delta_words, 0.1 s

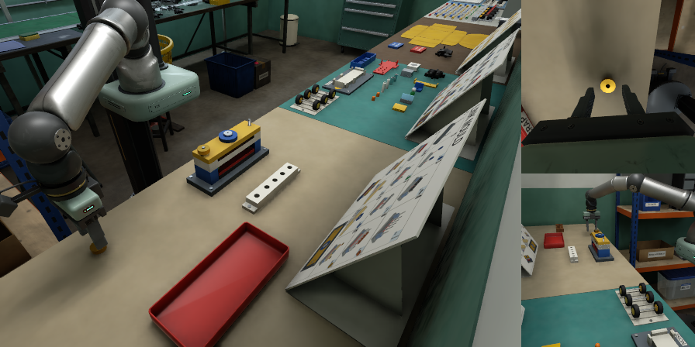R -328 470 394, 0 100 0, -80 0 60, 47. Camera 516, 0 63 78, 100 0 0

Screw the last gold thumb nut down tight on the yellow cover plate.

R down 20
